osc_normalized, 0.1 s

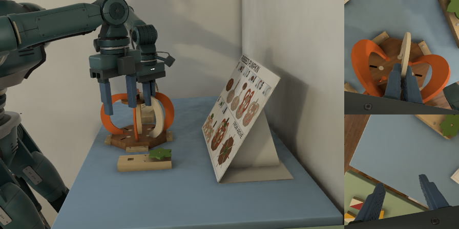R 440 -377 229, 0 0 -100, 70 71 0, 58. L 486 -34 144, 0 -1 -100, -71 -71 1, 5. Base. Camera 558 -1210 455, 0 96 -29, 100 -1 -6

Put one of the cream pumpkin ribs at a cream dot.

[0.000, 0.000, 0.000, 0.000, 0.000, 0.000, -0.05, 0.000, 0.000, -0.007, 0.000, 0.000, 0.000, 0.99, 0.000, 0.000, 0.000]
